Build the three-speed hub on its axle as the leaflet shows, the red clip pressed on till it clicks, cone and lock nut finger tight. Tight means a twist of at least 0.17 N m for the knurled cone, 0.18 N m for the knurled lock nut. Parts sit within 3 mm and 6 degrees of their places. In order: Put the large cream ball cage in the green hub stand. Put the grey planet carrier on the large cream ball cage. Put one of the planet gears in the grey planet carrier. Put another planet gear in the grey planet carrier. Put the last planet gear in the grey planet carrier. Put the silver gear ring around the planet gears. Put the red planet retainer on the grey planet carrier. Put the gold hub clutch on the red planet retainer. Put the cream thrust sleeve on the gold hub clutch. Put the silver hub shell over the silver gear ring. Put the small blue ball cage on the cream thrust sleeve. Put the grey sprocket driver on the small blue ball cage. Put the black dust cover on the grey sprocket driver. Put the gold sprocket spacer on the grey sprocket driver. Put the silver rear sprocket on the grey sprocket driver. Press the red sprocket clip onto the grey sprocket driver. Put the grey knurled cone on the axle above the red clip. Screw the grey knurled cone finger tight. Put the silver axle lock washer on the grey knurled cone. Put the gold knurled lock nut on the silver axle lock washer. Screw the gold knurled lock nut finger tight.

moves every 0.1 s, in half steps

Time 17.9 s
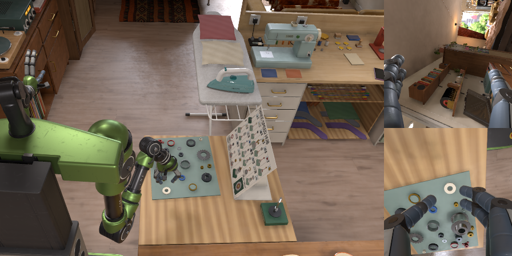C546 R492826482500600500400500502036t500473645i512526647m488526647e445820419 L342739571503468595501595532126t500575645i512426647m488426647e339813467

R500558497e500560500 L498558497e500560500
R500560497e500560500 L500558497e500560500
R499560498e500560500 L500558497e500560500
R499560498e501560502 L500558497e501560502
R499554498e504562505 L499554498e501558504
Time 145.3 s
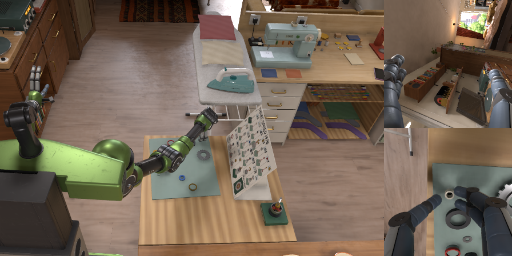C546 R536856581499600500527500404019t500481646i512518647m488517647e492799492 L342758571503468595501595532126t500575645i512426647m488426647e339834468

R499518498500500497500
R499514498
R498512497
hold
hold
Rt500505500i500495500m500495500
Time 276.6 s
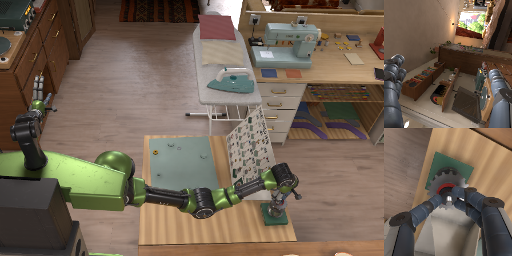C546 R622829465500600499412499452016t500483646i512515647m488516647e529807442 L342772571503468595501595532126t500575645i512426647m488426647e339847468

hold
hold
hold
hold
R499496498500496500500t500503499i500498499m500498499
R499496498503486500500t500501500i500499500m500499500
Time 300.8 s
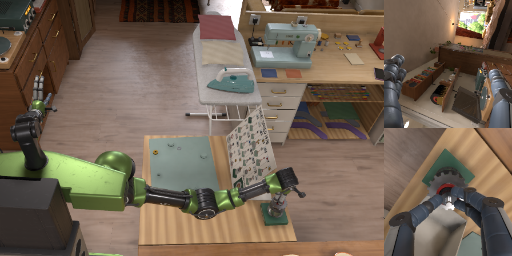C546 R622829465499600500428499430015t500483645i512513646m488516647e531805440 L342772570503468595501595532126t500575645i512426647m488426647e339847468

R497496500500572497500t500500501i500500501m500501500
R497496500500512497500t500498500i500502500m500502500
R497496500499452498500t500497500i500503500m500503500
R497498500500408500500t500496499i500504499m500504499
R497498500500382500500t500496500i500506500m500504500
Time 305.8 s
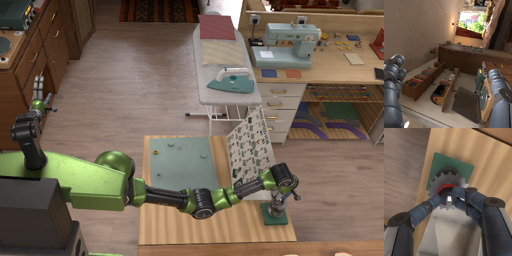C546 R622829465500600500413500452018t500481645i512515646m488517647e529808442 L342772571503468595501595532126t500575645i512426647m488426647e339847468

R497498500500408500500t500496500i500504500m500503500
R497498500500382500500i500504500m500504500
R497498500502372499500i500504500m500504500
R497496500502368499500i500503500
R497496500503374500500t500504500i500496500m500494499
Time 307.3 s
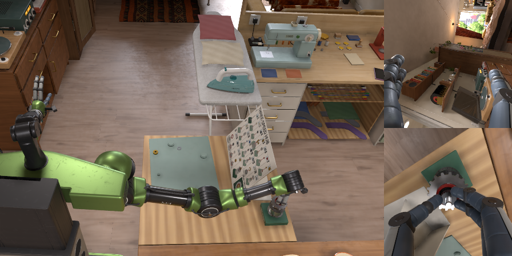C546 R622829465499600499457499410015t500483645i512513646m488516647e534798438 L342772570503468595501595532126t500575645i512426647m488426647e339847468

R497498500502636499500
R497498500500630497500t500506498i500496498m500494498
R498496501500594497500t500502500i500499500m500498500
R498496501500546497500t500499500i500501500m500501500
R498498501500480497500t500498500i500502500m500503500
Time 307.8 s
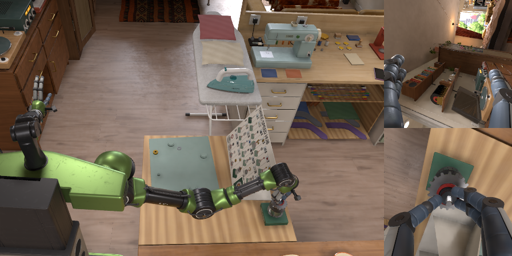C546 R622829465500600500411500454017t500482645i512514646m488517647e529808442 L342772570503468595501595532126t500575645i512426647m488426647e339847468

R497498500500428500500t500496500i500503500m500503500
R497498500500392500500t500496500i500504500m500504500
R499496498500376500500
R499498498502370499500t500499500
R499496498502370499500t500503501i500496500m500495500
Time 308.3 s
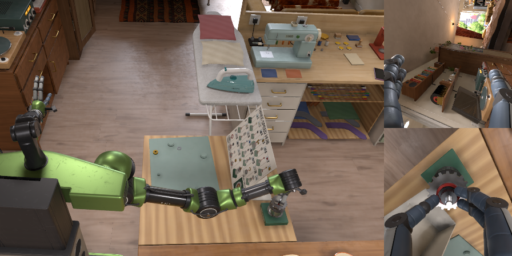C546 R622829465499600499462498408025t500478645i512518646m488521647e533801439 L342772570503468595501595532126t500575645i512426647m488426647e339847468

R497496500504380499500
R497494500504394499500t500504500i500495500m500494500
R497494500503410500500t500506500i500495500m500494500
R497494500503452500500t500503499i500498499m500498499
R494496499502502499500t500506498i500496498m500496498
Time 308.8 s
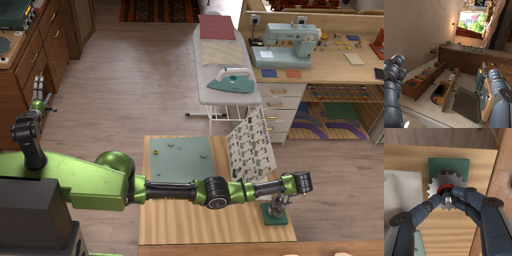C546 R622829465500600500520500402017t500481646i512515647m488517647e540781438 L342772570503468595501595532126t500575645i512426647m488426647e339847468

R494496499502546499500t500510496i500493497m500493497
R496496498500578500500t500510496m500492497
R496496498500602500500t500510496i500492497m500491497
R496496498500620500500
R496496498502630499500
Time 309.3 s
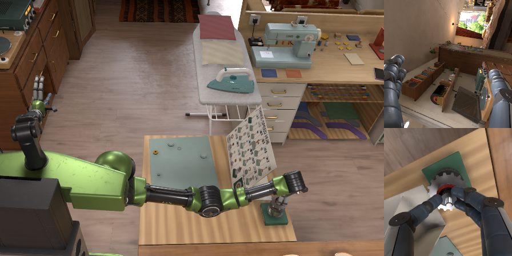C546 R622829465500600499465499406015t500483645i512513646m488516647e535797438 L342772570503468595501595532126t500575645i512426647m488426647e339847468

R496496498502636499500
R497496500502638499500
R497494500500614497500t500505498i500497499m500496498
R498494501500574497500t500501500i500501500m500501500
R497494502500514497500t500499500i500502500m500502500
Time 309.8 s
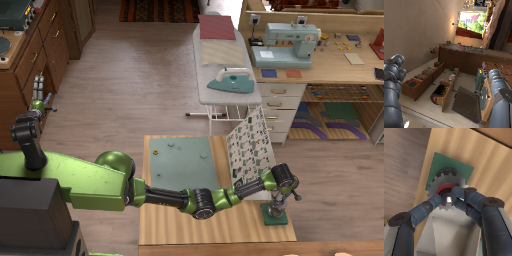C546 R622829465500600500412500453017t500482645i512515646m488517647e529808442 L342772570503468595501595532126t500575645i512426647m488426647e339847468

R497496502500454497500t500497500i500503500m500503500
R496496501500408500500t500496500i500503500m500503500
R497498500500382500500t500495500i500506500m500504500
R499496498502372499500t500497500i500506500
R499498498502368499500t500499500i500504500
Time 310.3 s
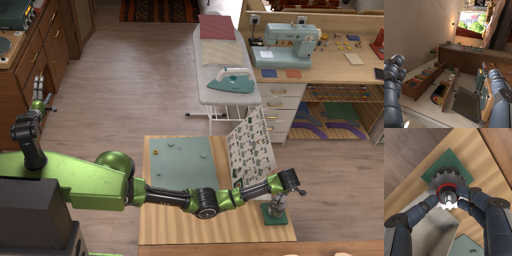C546 R622829465500600499454499411028t500476646i512522647m488522647e532802439 L342772570503468595501595532126t500575645i512426647m488426647e339847468

R499496498503376500500t500505500i500495500m500494500
R497496500503388500500i500495500
R497494500503402500500t500505500i500495500
R497496500503428500500t500505500i500495500m500494500
R497494500502478499500t500505500i500495500m500499500
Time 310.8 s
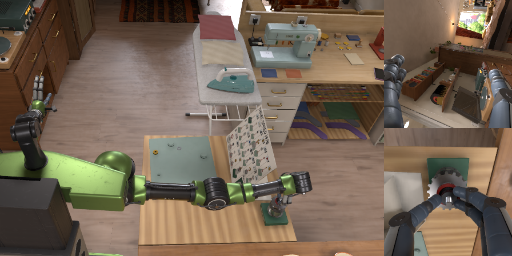C546 R622829465500600499519500402017t500482646i512516647m488516648e540783438 L342772570503468595501595532126t500575645i512426647m488426647e339847468

R496496498502526499500t500500499i500495500m500499499
R496498498502562499500t500502499i500499499m500496498
R498498497502590499500t500506498i500497499m500493498
R497498500500612500500t500510497i500496498m500491497
R497496500500626500500t500509497m500492498
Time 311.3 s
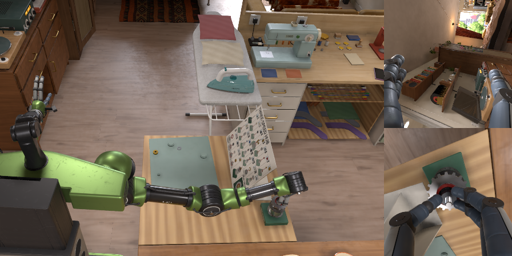C546 R622829465500600499473499404015t500483646i512514646m488515647e536795438 L342772570503468595501595532126t500575645i512426647m488426647e339847468

R497496500502632499500
R497496500502634499500t500509497i500495498m500492497
R499496498502630499500t500510497m500491497
R499496498500598497500t500511496i500494497m500490496
Ri500494498
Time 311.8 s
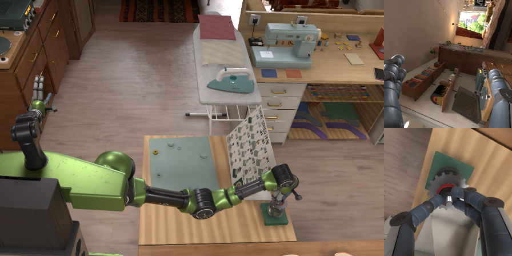C546 R622829465499600500412500452014t500484645i512514646m488515647e530807441 L342772570503468595501595532126t500575645i512426647m488426647e339847468

R497496500500526497500
hold
Rt500507498i500496499m500492498
hold
Rt500505498i500497499m500494498
R497496500500496500500t500502499i500499499m500498499
R497496500500488500500t500499500i500501500m500501500
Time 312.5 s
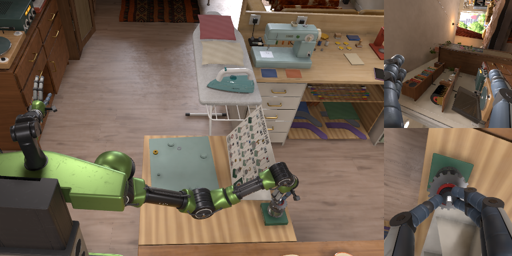C546 R622829465500600500409500458015t500483645i512514647m488516648e529808442 L342772570503468595501595532126t500575645i512426647m488426647e339847468

R497498500500454500500t500498500i500502500m500502500
R497498500500420500500t500497500i500503500m500503500
R497498500500390500500t500496500i500504500m500504500
R499496498500376500500t500495500i500506500m500505499
R499496498502368499500t500497500i500505500
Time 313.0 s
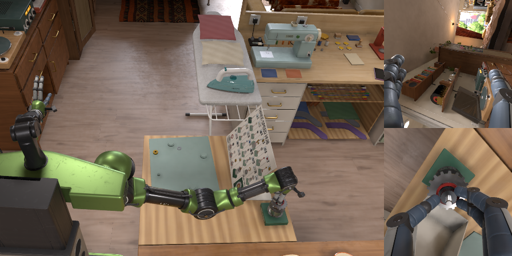C546 R622829465499600499439499420024t500478646i512519647m488520647e532804440 L342772570503468595501595532126t500575645i512426647m488426647e339847468

R499496498502370499500t500505500i500495500m500493499
R497496500504380499500t500505500i500495500m500494500
R497496500503396500500t500505500i500495500
R497496500503410500500t500503500i500495500m500499500
R497494500503452500500t500500499i500495500
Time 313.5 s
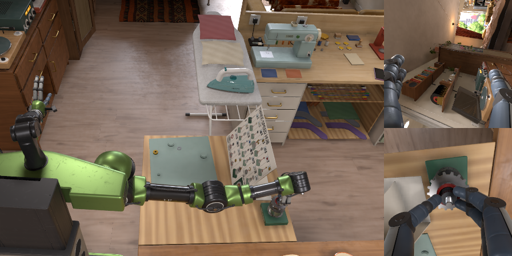C546 R622829465500600499511499401018t500482646i512516647m488517647e539785438 L342772570503468595501595532126t500575645i512426647m488426647e339847468

R496496498502502499500t500501499i500499499m500498499
R496496498502546499500t500505498i500498498m500495498
R496498498500578500500t500509497i500495497m500492497
R496496498500602500500t500511497i500493498m500491497
R496498498500620500500t500510497m500491497
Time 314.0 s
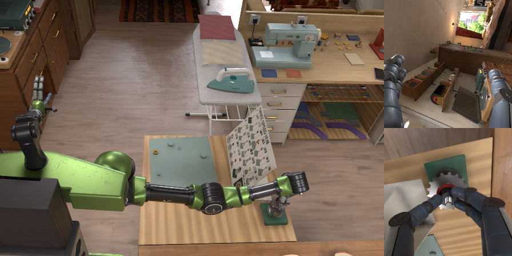C546 R622829465500600499489499401015t500483645i512514646m488516647e537793438 L342772570503468595501595532126t500575645i512426647m488426647e339847468

R497498500502630499500
R497498500502634499500i500495498m500491497
R497498500502636499500
R497498500502614499500t500505498i500498499m500495498
Rt500499500i500500501m500501500
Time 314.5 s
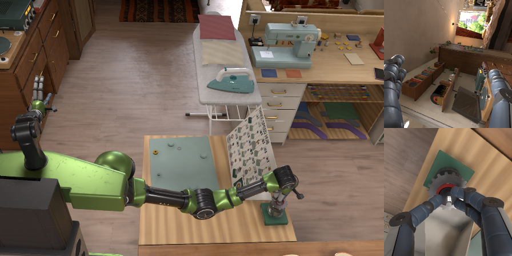C546 R622829465499600500418499443014t500483645i512513646m488516647e530807441 L342772570503468595501595532126t500575645i512426647m488426647e339847468

R498498501500514497500t500498500i500501500m500502500
R498498501499452498500t500497500i500503500m500503500
R498498501499408498500t500496500i500504500m500504500
R497498500500382500500t500495500i500507500m500504500
R499498498502372499500i500507500
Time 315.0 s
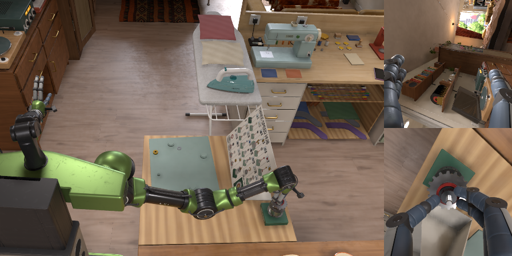C546 R622829465500600499433499426024t500478645i512518647m488521647e531805440 L342772570503468595501595532126t500575645i512426647m488426647e339847468

R499496498502368499500t500499500i500505500
R499496498502374499500t500504500i500496500m500495500
R497494500503388500500i500495500
R497494500503402500500t500504500m500495500
R496494501503428500500t500504500i500495500m500494500
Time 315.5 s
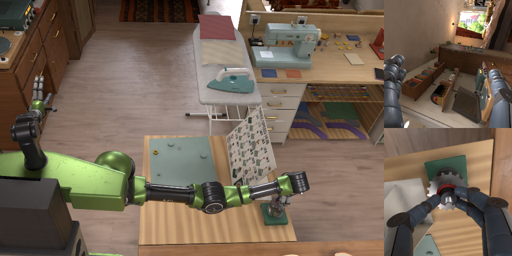C546 R622829465500600499505499400020t500480645i512518646m488517647e538787438 L342772570503468595501595532126t500575645i512426647m488426647e339847468

R496496498503478500500t500504500i500495500m500498500
R496496498502524499500t500499500i500495500m500500499
R496498498502562499500i500495500m500500499
R499498498500590500500t500503499i500499499m500496499
R497498500500612500500t500508498i500498499m500493499
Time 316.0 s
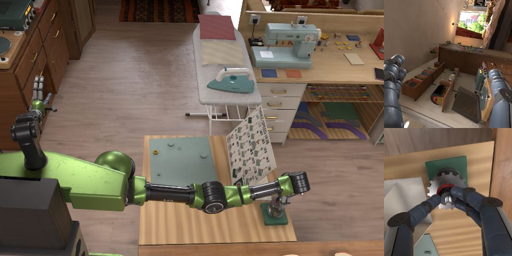C546 R622829465500600500502500400017t500481645i512513647m488517647e537791437 L342772570503468595501595532126t500575645i512426647m488426647e339847468

R497498500500626500500t500511497i500495498m500491498
R496498498502634499500i500494498m500491497
R496498498502636499500t500509497m500490497
R497500500502630499500t500505498i500497499m500494498
R497498500500594497500t500502500i500499500m500498500
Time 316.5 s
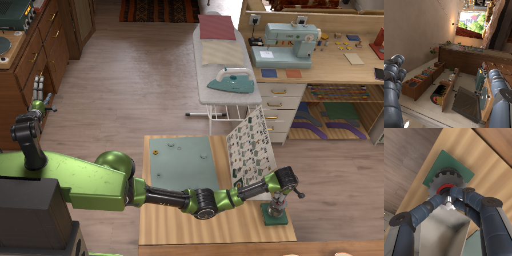C546 R622829465499600500423499437013t500483645i512512646m488515647e530806440 L342772570503468595501595532126t500575645i512426647m488426647e339847468

R498498501500546497500t500499500i500502500m500501500
R498500501500482497500t500498500i500503500m500503500
R497500502500428500500t500497500i500504500m500504500
R496500501500392500500t500496500i500505500m500504500
R497498500500376500500t500495500i500509501m500505500
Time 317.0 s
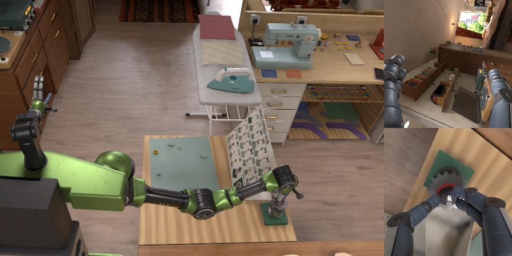C546 R622829465499600499427499431021t500479645i512515646m488520647e531805440 L342772570503468595501595532126t500575645i512426647m488426647e339847468

R497498500502370499500t500498500i500509501
R499494498502370499500t500505500i500497500m500493499
R499494498504380499500t500505500i500495500m500493499
R497494500504394499500t500505500m500493499
R497496500503410500500t500501500i500495500m500494500
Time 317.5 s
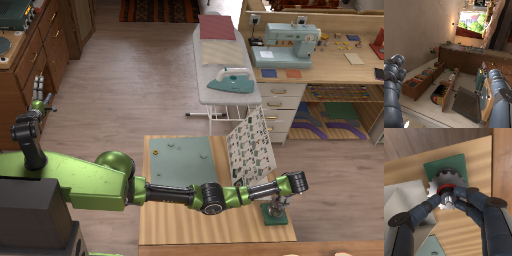C546 R622829465500600499500499400018t500481646i512517647m488516647e538790438 L342772570503468595501595532126t500575645i512426647m488426647e339847468

R497496500502452499500i500495500m500499500
R497496500502502499500t500499500i500495500
R497498500502546499500t500501500i500499500m500498499
R499498498500578500500t500505498i500497498m500495498
R497498500500602500500t500509497i500495497m500492497
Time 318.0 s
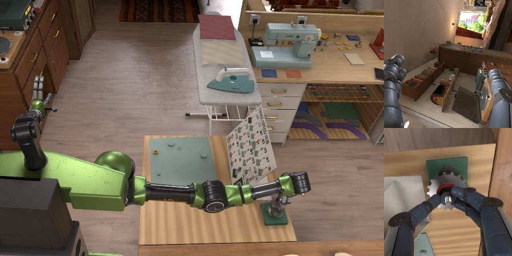C546 R622829465500600500502500400016t500482646i512513647m488516647e538789437 L342772570503468595501595532126t500575645i512426647m488426647e339847468

R497498500500620500500t500511496i500493497m500490496
R497496500502630499500t500507498i500496499m500492498
R497496500502634499500
R497496500502636499500t500507498i500495499m500491498
R499496498502614499500t500504499i500497499m500496499
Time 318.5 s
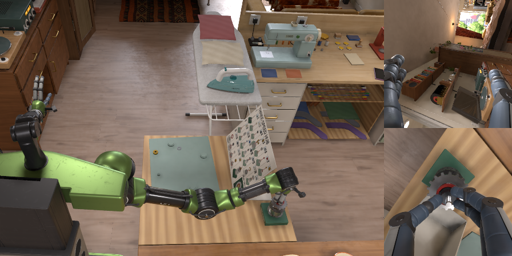C546 R622829465499600500428499430014t500483645i512513646m488515647e531805440 L342772570503468595501595532126t500575645i512426647m488426647e339847468

Rt500501500i500500499m500500499
R498498501500514497500t500499500i500502500m500502500
R498498501499452498500t500497500i500503500m500503500
R497498500499408498500t500496500i500504500m500503500
R497498500500382500500t500495500i500507500m500505499
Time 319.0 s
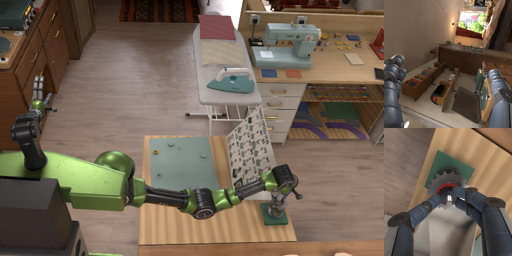C546 R622829465500600500422499437020t500480645i512516646m488518647e530806441 L342772570503468595501595532126t500575645i512426647m488426647e339847468

R497498500502372499500t500497500i500508500
R497496500502368499500i500505500
R497496500503374500500t500505500i500496500m500495500
R497494500503388500500t500505500i500496500m500496500
R497494500503402500500t500505500i500496500m500495500
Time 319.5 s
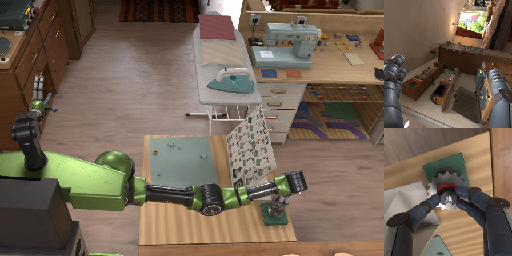C546 R622829465500600499493499400021t500481645i512519646m488519646e537792438 L342772570503468595501595532126t500575645i512426647m488426647e339847468

R496496498503428500500t500505500i500496500m500495500
R496496498502478499500t500501500i500496500m500500501
R496496498502524499500t500499500i500496500m500501500
R496498498502562499500i500495500
R498498497500590500500t500503499i500499500m500496499
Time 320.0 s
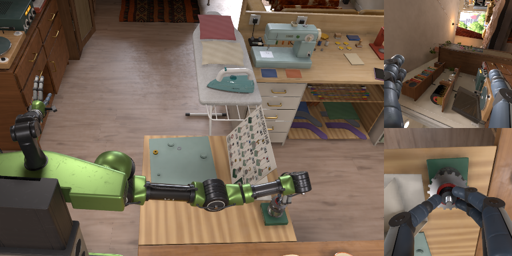C546 R622829465500600500508500400018t500481646i512514647m488518647e539787438 L342772570503468595501595532126t500575645i512426647m488426647e339847468

R499498498500612500500t500508498i500498499m500493498
R497498500502626499500t500511496i500496497m500491497
R497498500502634499500t500511496i500494497
R499498498502636499500i500494498m500493498
R499498498502630499500t500505499i500498500m500497500
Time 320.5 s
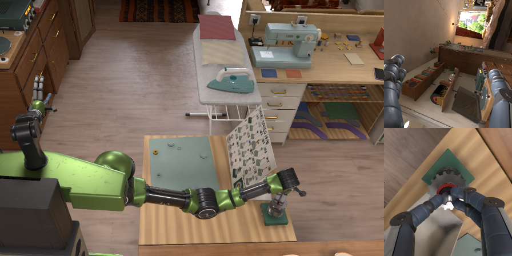C546 R622829465499600499435499424012t500484645i512513645m488515646e531804440 L342772571503468595501595532126t500575645i512426647m488426647e339847468

R499498498500596497500
R499498498500558497500m500497499
hold
hold
Ri500497499m500496499
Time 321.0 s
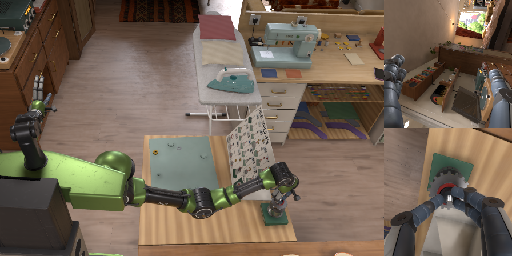C546 R622829465500600500409500458013t500485645i512513646m488516647e529808442 L342772570503468595501595532126t500575645i512426647m488426647e339847468

hold
Rt500503499i500498499m500497499
R497500500500496500500t500501500i500499500m500499500
R497500500500486500500t500499500i500501500m500501500
R497500500500450500500t500498500i500502500m500502500
R497500500500408500500t500497500i500504500m500504500
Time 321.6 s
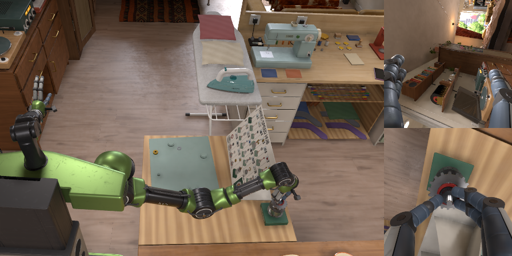C546 R622829465500600500412500452015t500483646i512514646m488516647e529808442 L342772570503468595501595532126t500575645i512426647m488426647e339847468

R497500500500374500500t500496500i500505500m500505500
R497498500502356499500t500502500i500500501m500499500
R497496500503350500500t500506499i500496500m500494499
R497494500504362499500t500510497i500493498m500491498
R497492500504436499500t500511496i500492497m500492497
